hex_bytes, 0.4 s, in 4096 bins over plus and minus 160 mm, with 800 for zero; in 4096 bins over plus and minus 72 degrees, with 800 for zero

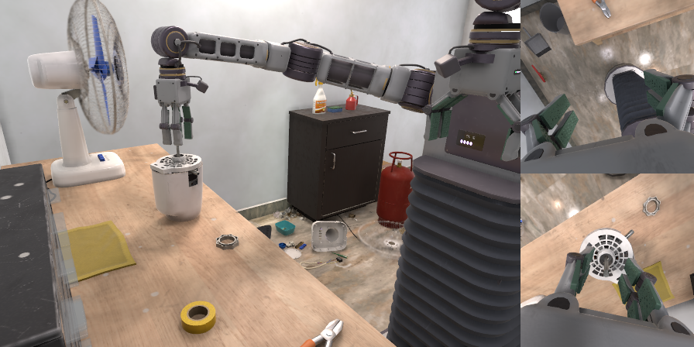R -216 252 935, 1 100 -1, -23 -1 -97, 53. L 331 167 551, 1 100 0, -51 0 86, 112. Camera 490, 0 36 93, 100 0 0

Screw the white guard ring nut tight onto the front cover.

B57A5076580080080053F7FD7F97FF800800800000
